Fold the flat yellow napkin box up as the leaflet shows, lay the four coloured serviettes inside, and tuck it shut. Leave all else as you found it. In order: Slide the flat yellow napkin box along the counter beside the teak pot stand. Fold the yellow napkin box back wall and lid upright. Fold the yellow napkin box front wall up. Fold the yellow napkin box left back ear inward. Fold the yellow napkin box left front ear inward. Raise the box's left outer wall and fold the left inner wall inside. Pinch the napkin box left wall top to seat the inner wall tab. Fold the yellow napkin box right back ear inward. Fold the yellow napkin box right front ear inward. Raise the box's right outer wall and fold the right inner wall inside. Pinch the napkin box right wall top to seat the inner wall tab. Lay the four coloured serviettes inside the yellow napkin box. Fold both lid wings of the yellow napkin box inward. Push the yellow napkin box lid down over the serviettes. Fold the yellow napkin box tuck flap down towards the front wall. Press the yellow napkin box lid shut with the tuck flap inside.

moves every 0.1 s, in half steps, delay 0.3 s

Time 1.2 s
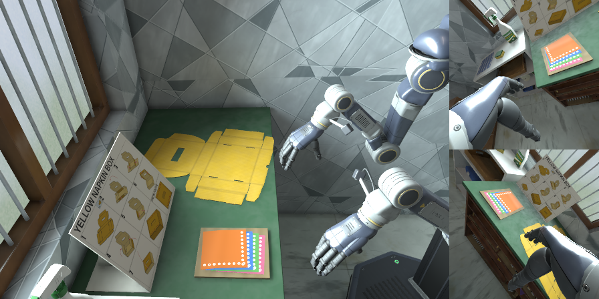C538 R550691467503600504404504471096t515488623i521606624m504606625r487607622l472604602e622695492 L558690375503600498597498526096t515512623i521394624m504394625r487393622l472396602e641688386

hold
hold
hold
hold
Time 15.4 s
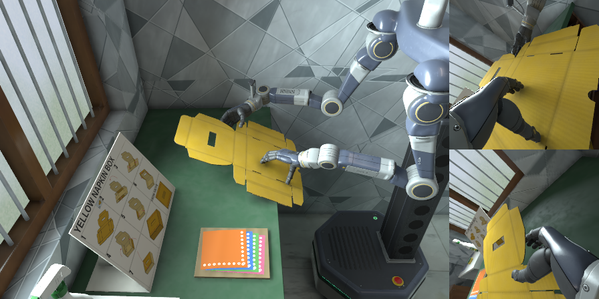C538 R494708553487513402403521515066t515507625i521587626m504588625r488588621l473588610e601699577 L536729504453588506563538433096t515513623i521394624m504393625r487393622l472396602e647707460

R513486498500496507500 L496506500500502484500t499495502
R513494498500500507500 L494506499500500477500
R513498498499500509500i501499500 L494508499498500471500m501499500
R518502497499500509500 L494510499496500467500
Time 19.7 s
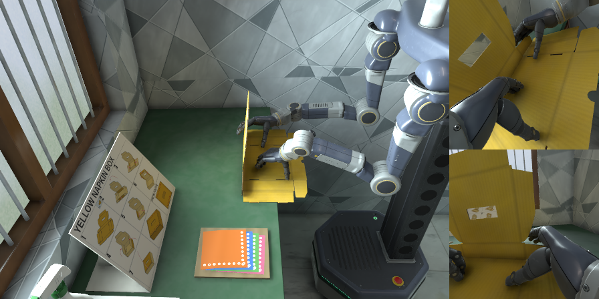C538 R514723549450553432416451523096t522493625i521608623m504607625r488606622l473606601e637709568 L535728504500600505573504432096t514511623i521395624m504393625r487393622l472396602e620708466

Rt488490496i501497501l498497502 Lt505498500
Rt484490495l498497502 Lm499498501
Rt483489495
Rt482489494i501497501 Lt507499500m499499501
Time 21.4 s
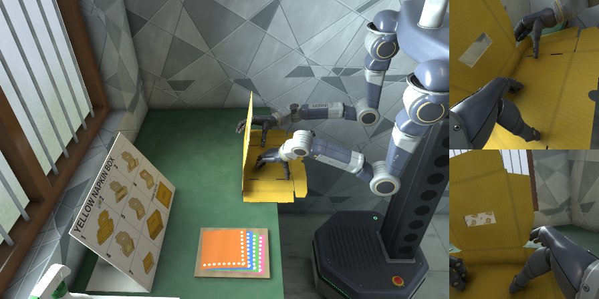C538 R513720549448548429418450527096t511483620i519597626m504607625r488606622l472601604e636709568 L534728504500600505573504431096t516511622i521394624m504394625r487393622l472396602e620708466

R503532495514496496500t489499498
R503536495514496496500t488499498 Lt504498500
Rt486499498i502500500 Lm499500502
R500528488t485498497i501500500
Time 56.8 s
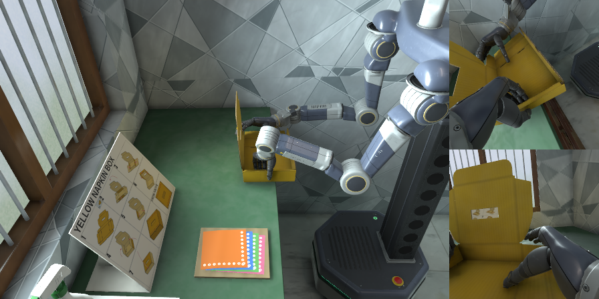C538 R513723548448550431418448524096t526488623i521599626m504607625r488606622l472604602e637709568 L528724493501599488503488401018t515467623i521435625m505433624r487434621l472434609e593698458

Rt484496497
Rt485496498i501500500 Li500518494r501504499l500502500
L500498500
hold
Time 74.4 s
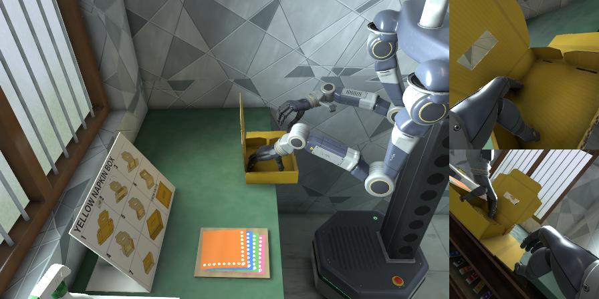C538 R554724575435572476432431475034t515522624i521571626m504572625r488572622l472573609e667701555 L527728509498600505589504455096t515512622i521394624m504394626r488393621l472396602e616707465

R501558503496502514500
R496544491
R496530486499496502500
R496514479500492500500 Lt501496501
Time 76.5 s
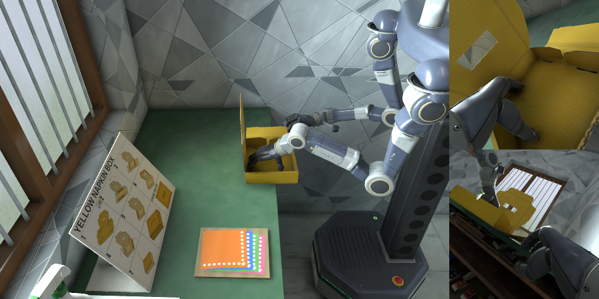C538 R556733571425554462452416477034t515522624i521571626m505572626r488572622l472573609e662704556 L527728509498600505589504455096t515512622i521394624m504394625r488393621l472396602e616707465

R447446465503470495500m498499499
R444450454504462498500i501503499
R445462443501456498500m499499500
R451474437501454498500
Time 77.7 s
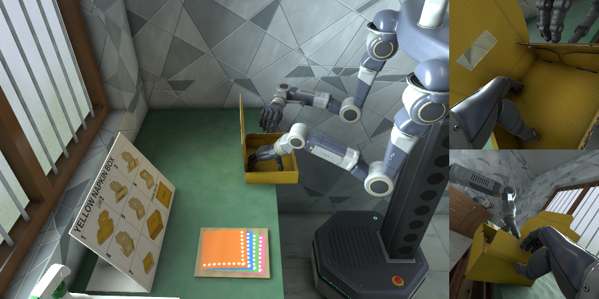C538 R535712544476570433477429433034t515522624i521570625m504572626r488572622l472573609e618707573 L527728509498600505589504455096t515512622i521394624m504394625r488393621l472396602e616707465

R491518483543480493500t499501501
R494518487543486493500t498502501 Lm501504503
R497516489542492494500t499503500i500497500
R499514490542498494500t499504500m500499500
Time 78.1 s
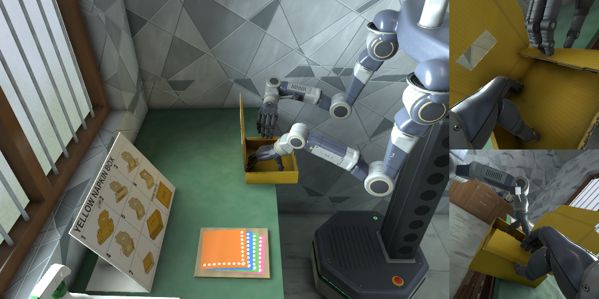C538 R533715542492587452486451414038t516520624i521575626m504572625r488572622l472573609e607702576 L527728509499600505589504455096t515512622i521394624m504394625r488393621l472396602e616707465

R498516492544500495500
R498516492541500496500t499504500i500498500
R499510495527502497500 L508534498499500490500
Rt500503499
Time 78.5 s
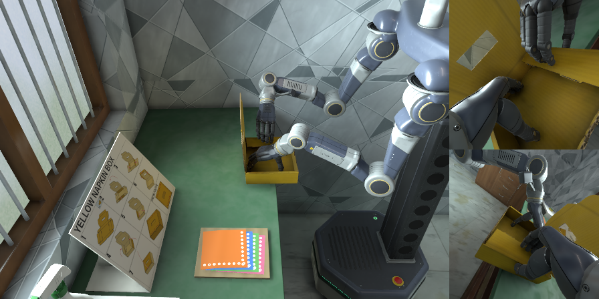C538 R533717541498598482490482402036t515521625i521572626m504572625r488572622l472573609e602700576 L527728509498600505589504455096t515512622i521394624m504394626r488393621l472396602e616707465

R500506500 Lm500504502
hold
Rt501503499
Lm499504501
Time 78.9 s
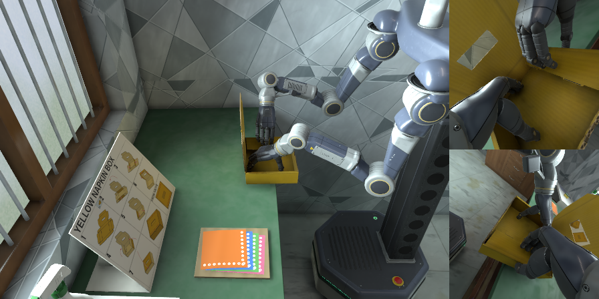C538 R533718541500600498489498401035t514522625i521571626m504572625r488572622l472573609e600699575 L527728508498600505589504455096t515512622i521394624m505394626r488393621l472396602e616707465

Rt501503499
Rm500498500
hold
R496512500504500500500
R490518501513500498500
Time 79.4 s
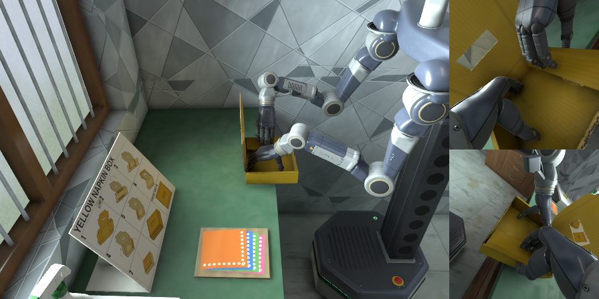C538 R533718541500600498489498401034t515522624i521571626m504572625r488572622l472573609e600699575 L527728509499600505589504455096t515512622i521394624m504394625r488393621l472396602e616707465

R488522500525502496500
R491524495540502495500
R496526495544500495500t500502500
R498528496539500497500
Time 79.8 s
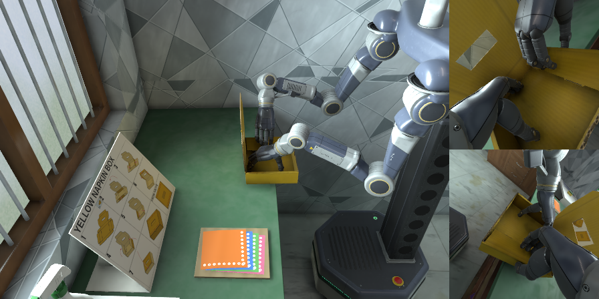C538 R531720541501600508489508401033t515523624i521571626m504571625r488572622l472573609e598698575 L527728509499600505589503455096t515511622i521394624m504393625r488393621l472396602e616707465

R499524497524500498500t500501501
R500514500510500499500m500500501 Lm499504503
hold
hold
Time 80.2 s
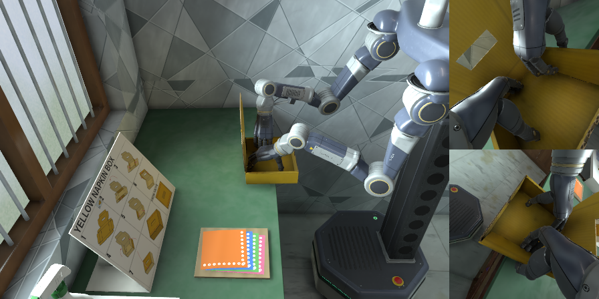C538 R531724541503594535490535407033t515523624i521571626m504571625r488572622l472573609e594695573 L527728509499600505589503455096t515512622i521394624m504393625r488393621l472396602e616707465

hold
hold
R503508502501502498500i500493499r500495500l500494500
hold
R502506504501500498500i500494500r500495500l500495500 Lm500504501
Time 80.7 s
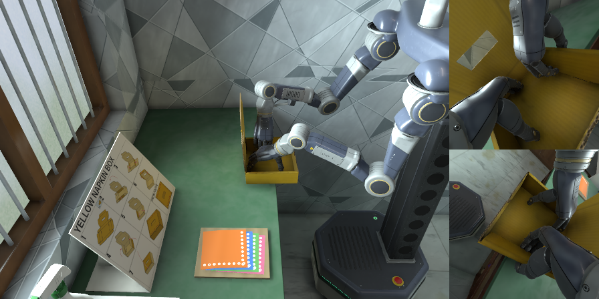C538 R531724541503593536490536407033t515523625i521571626m504571625r488572622l472573609e593695573 L527728509498600505589504455096t515511622i521394624m504394626r488393621l472396602e616707465

R502504504503500499500t500508498i500497499m500497499r500495500l500497500
R502504504t501509498r500498499
R502504504t501509498i500496498m500497499r500497499l501498500 Lm499504502
Ri500496499
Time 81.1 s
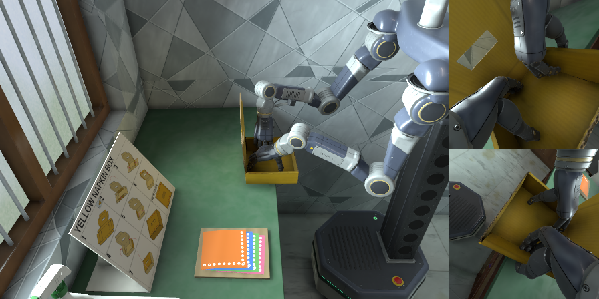C538 R531724542504593537489537408029t515524625i521566626m504571626r488568622l472567609e593695573 L527728509499600505589504455096t515512622i521394624m504394625r488393621l472396602e616707465

R501502503t501508498i500495499m500496499
Rt501509498
R500502504t501510498i500494499
R501502505497500501500t502511498m500495499
R501500505493500500500t502512497i499493498r500496499
R500500507488502500500
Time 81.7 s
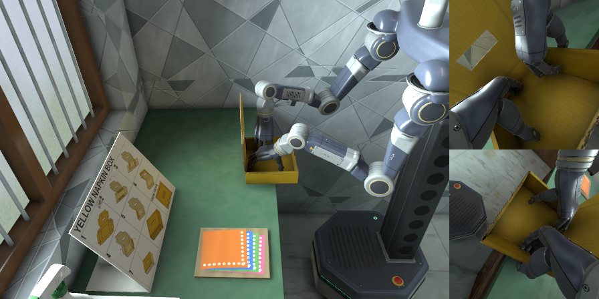C538 R531724542504593537490537408026t515527624i521565625m504570625r488568622l473565609e594695573 L527728509499600505589504455096t515512622i521394624m504394625r488393621l472396602e616707465

R500498507486502501500t502513496i499491497m500493498r500496499l500499500
R500498507486500501500
R500500507485500503500t502514496i500490497r501495499
R499500506485502503500t502514496m501494498
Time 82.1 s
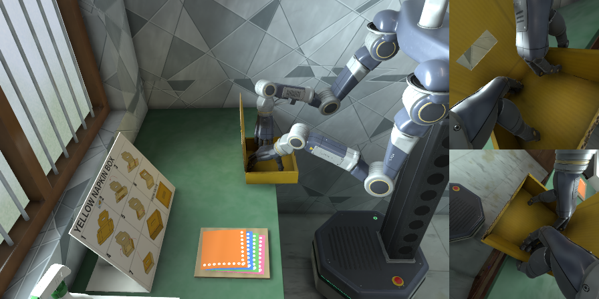C538 R531724542503595530490531405023t515529623i521565625m504570625r487567622l473565609e595696574 L527728509499600505589504455096t515512622i521394624m504394625r488393621l472396602e616707465

R499498506485502503500t503515496i500489497m501494498r500495499
R500500504485500503500t503516495i500489497r500495498
R500500504486500501500t503516495i500488497m500494498r500495498l500499500
R500500504484502500500t503518494i499487496
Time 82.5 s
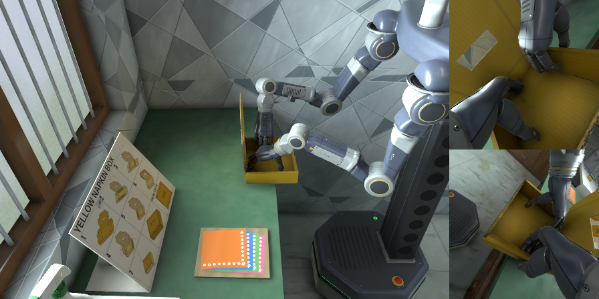C538 R531724543502598519489519402019t515531623i521564625m504567625r488566622l473564609e598698575 L527728509499600505589504455096t515512622i521394624m504394625r488393621l472396602e616707465

R500500504483502502500t503519494i499487496m500494499l500499500
R500500504485500503500t503520493i499486495l500499500
R500500504487500502500t503521493i500485495m500494498l500498500
R500502504486502501500t504522492i500484494m500493497r500496499
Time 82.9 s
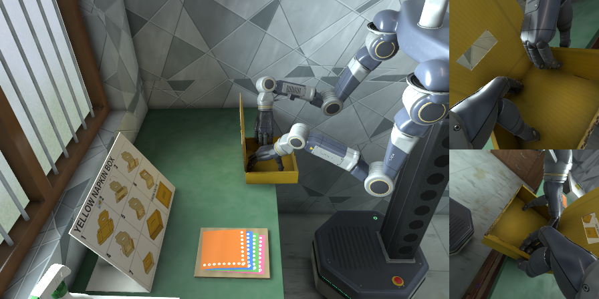C538 R532723543501600507489507401016t515533623i521562625m504565624r488564621l473563609e600699576 L527728509499600505589504455096t515512622i521394624m504394625r488393621l472396602e616707465

R500502504486502501500t504522491i499483494m500492497
R501502503486500501500t504524490i499482493m500492497r500495499l500499500
R501502503486500501500
R498502503486500501500t505525490i499481493m500492497r501494498
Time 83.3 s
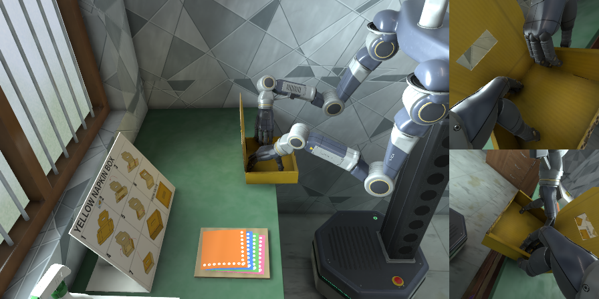C538 R532723544499600495489495401014t515534623i521562625m504564625r487565621l473562609e602700576 L527728509499600505589504455096t515512622i521394624m504394625r488393621l472396602e616707465

R499502502486500501500
R499502502
R499502502497502501500
Lm499503503
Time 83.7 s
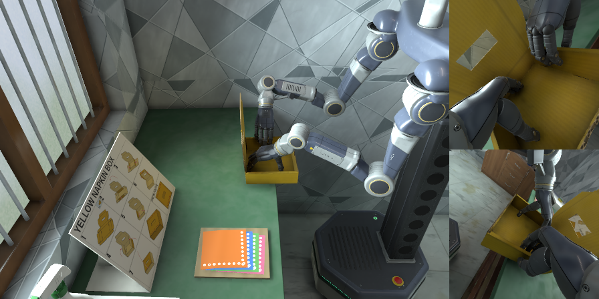C538 R532723544498599485490485402013t515535623i521562625m504564625r488564621l473562609e603700576 L527728509499600505589504455096t515512622i521394624m504394625r488393621l472396602e616707465

hold
hold
hold
hold
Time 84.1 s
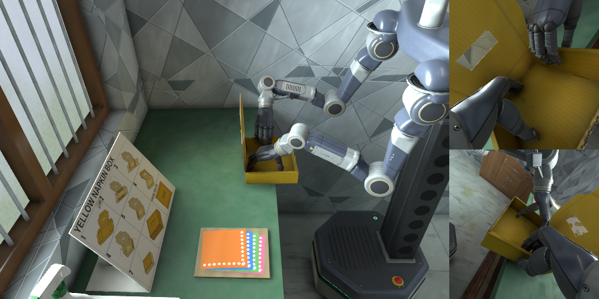C538 R532723544498599483490483402013t514535623i520562625m504564625r488564621l472563609e603701577 L527728509498600505589504455096t515511622i521394624m504394626r488393621l472396602e616707465

Lm500503501
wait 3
Ri500481492r500494498l500497499
hold
hold
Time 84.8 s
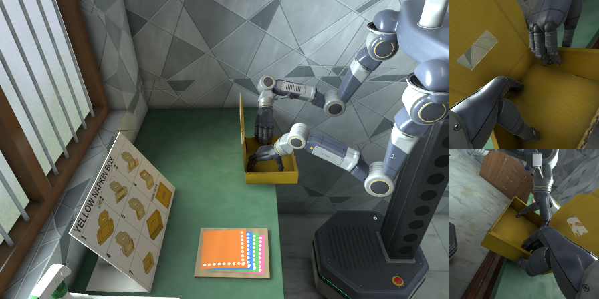C538 R532723544498599483490483402013t515535623i521561625m504563625r487564621l472562609e603701577 L527728509498600505589504455096t515511622i521394624m504393625r488393621l472396602e616707465

hold
hold
Lm499504501
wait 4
Lm499504502
hold
hold
hold
Lm499504503
hold
hold
hold
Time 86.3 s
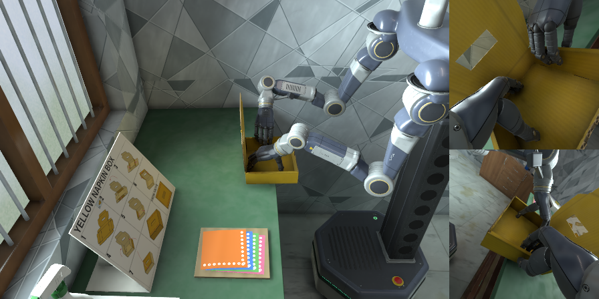C538 R532723544498599483490483402013t515535623i521561625m504563625r487564621l472562609e603701577 L527728509499600505589503455096t515512622i521394624m504393625r488393621l472396602e616707465

hold
hold
Rt505524491i499480492l501497499
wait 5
Lm500504501
hold
hold
hold
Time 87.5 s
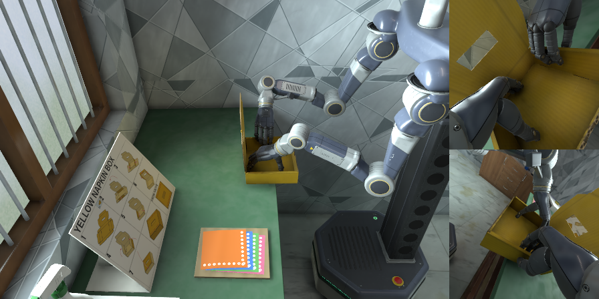C538 R532723544498599483489483402013t515535623i523561625m504563624r487564621l473562608e603701576 L527728509498600505589504455096t515512622i521394624m504394625r488393621l472396602e616707465

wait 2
Lm499504502
R500504500503502499500t504518493i498485494m501495498r501495499l500498500
R498500492515500497500t501506498i499495498m500498499r500498500l500499500
R496496484530500496500t500499500i500501500m500501500r500501500l500501500
R494496483534500497500t500499500i500503500m499503500r500503500l500503500 Lm500504503
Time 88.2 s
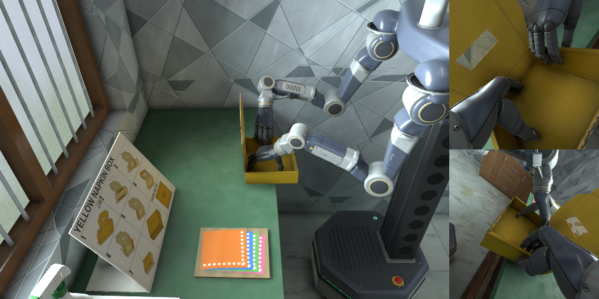C538 R532723544498599484489484402013t515534623i523561625m504563624r488564621l473562609e603701576 L527728509499600505589503455096t515512622i521394624m504393625r488393621l472396602e616707465

R494496483534500497500t500499499i501504500m500504500r500505500l500505500
R495498488532500497500t500500499i500504500m500505500r500505500l500505500
R498502492529500498500t500494499i499510500m500509500r500507500l499510500
R499506495527500497500t500494500i499510500m500510501
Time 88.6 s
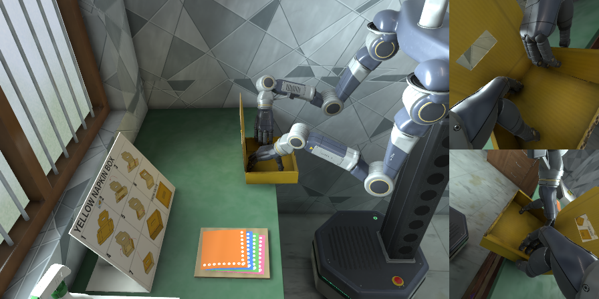C538 R531722542501600508489508401023t515527624i523564625m503566624r488566621l473564609e598698575 L527728509498600505589504455096t515512622i521394624m504394625r488393621l472396602e616707465

R498510496525500496500t500494500i498509500m501508501
R498514496523500497500t500498500i499501500m501505501
R499516497518500497500i499498500
R500510500510500499500t500501500m500497500
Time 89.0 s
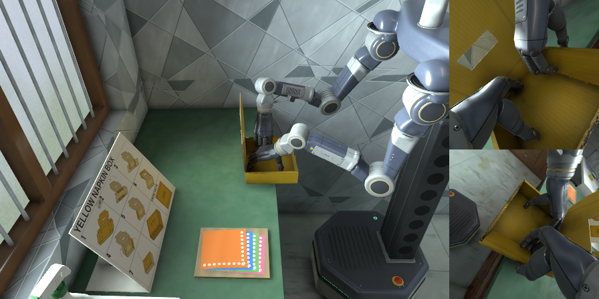C538 R531723542503596529490529405040t515521624i522575625m504577625r488573621l473574609e594696574 L527728509498600505589504455096t515511622i521394624m504394626r488393621l472396602e616707465

Rm500494500r500500501l500501501 Lm499504501
hold
hold
Ri500499500m500497499
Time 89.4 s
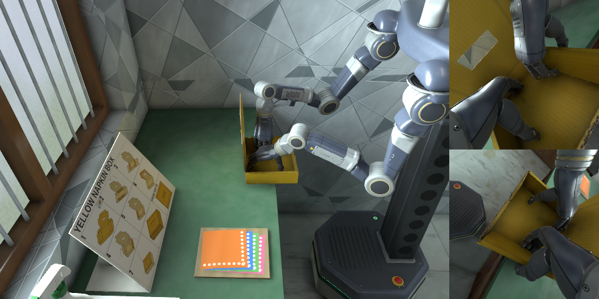C538 R531724541503593537490537408039t515521624i521573625m504576625r488573621l472575609e593695573 L527728509498600505589504455096t515511622i521394624m504394626r488393621l472396602e616707465

Rt500501500i500498500m499498499r500496500l500498500
R499502502t500504500i500501500m500499499r500494500l500496500
R501502503i500501500r500499499
R501502505t500499500m500501500r500498499l500497500 Lm499504502
Rt501505499i500496499m500499500r500497499
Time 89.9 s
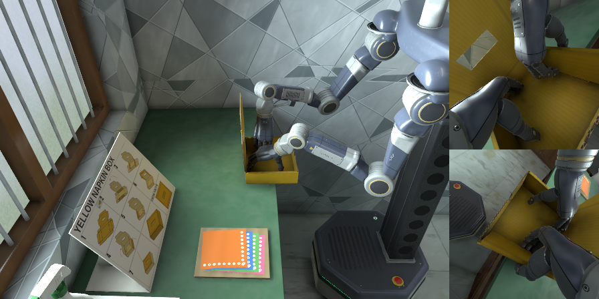C538 R531725541503593536490537407036t515522624i521572625m504574625r488572622l473573610e593695573 L527728509499600505589504455096t515512622i521394624m504393625r488393621l472396602e616707465

R501500503r500498500
Ri500496500
Rt500504500m500498500l500499500
R499500502t500504500i500496500m500497500r500497499
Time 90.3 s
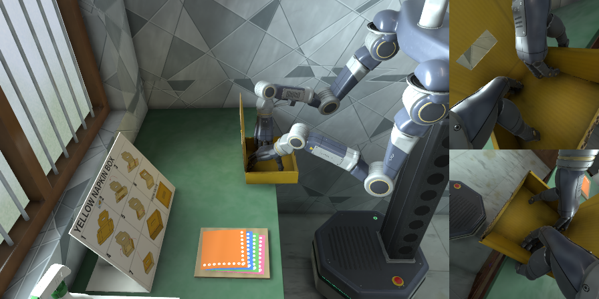C538 R531725542503593536490537407033t515525624i521571625m504574625r487572622l473571610e594695573 L527728509499600505589504455096t515512622i521394624m504394625r488393621l472396602e616707465

Rt500506499i500495499m500495499l500498500
R499500502t501507499i500494499m500494499 Lm499504503
R500498504t501508498i500493499m500494498l500498500
R500498504497500501500t501509498m500493498
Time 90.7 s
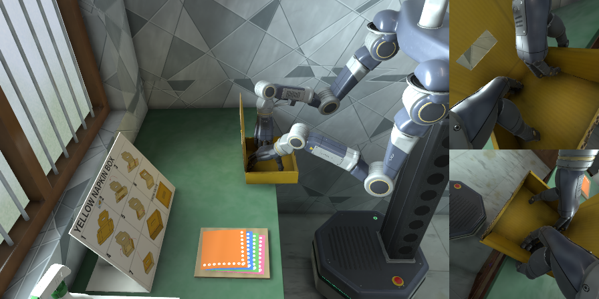C538 R531725542504593536490537407030t515527624i521570625m504574626r487571622l473570610e594695573 L527728509499600505589504455096t515512622i521394624m504394625r488393621l472396602e616707465

R500496504490500501500t501509498i500492499m500492498
R500494504486502501500t501509498i500492498m500491497r500498500
R500494504485502503500t501510498i499490498
R500494504482500503500t501510497i499490497m500489496r500497499 Lm499504502
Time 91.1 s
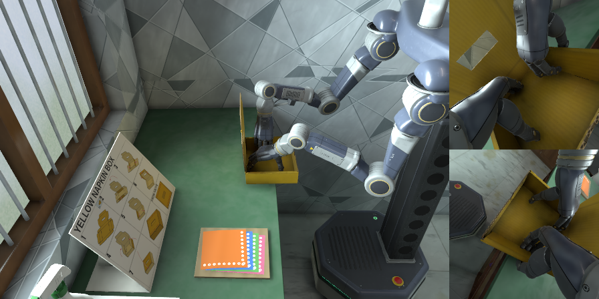C538 R531725543504594535490535407027t515529623i521569625m504574626r487571621l473568610e594696574 L527728509498600505589504455096t515512622i521394624m504394626r488393621l472396602e616707465

R500494504487500502500t502511497i499489497
R498494503495500501500t502514496i500488497m501490496l500498500 Lm499504501
Rt502515495m501493498l500497500
Rt502516495i500490498m500492498
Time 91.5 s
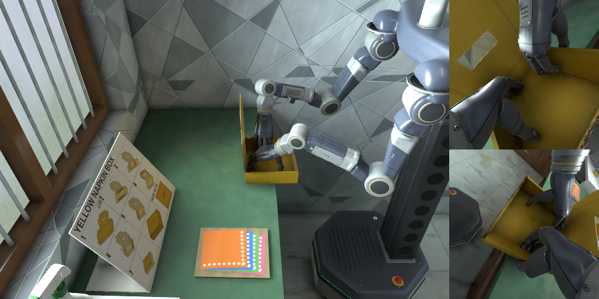C538 R531724543503597523489524403021t515532623i521566625m504569625r487569621l473568610e596697575 L527728509498600505589504455096t515512622i521394624m504394626r488393621l472396602e616707465

Rt502517494i499489497m500492498r500499500
Rt502518494i499488497m500491498l500499500
R499500502497500501500t502520493i500487496m500490497l500498500 Lm500504502
R499498502490500501500t502521492i500486496r500499500
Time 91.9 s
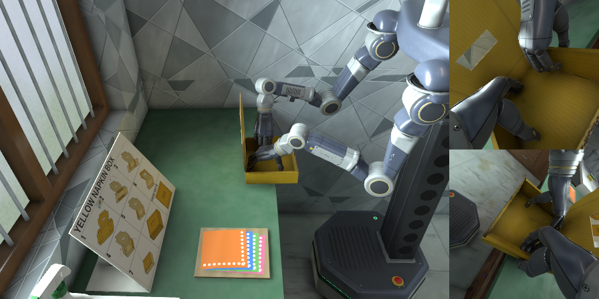C538 R531724543502598522490522403019t515533623i521565625m504569625r487568621l473565610e597697575 L527728509499600505589504455096t515512622i521394624m504394625r488393621l472396602e616707465

R500498504487502502500t502523491m500489496
R500498504486502501500t502523491i499485495r500498500
R500498504486500501500t503524490i499484494m501489496l500499500
R498498503486500501500t503525490i499483494m501488496
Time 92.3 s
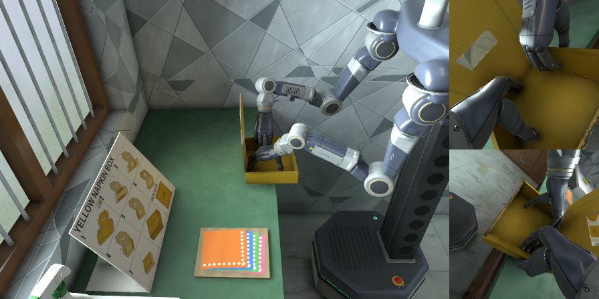C538 R531724544501599515489515402018t515533623i521564625m504567625r487567621l473563610e598698575 L527728509499600505589504455096t515512622i521394624m504394625r488393621l472396602e616707465

R499498502490500501500
Rt503527489i499482494r500497500l500499500
hold
Rt503527488i499481494m500488496l500498500
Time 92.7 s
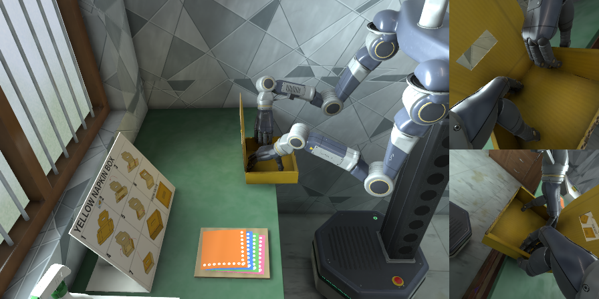C538 R531723544500600505489505401015t515535623i521563625m505566625r487566621l473562610e600699576 L527728509499600505589504455096t515512622i521394624m504394625r488393621l472396602e616707465

Ri499481493r501496499
Lm499503503
R499502502497500501500
R498502503490502501500
R498500503488502500500
R498500503487500502500
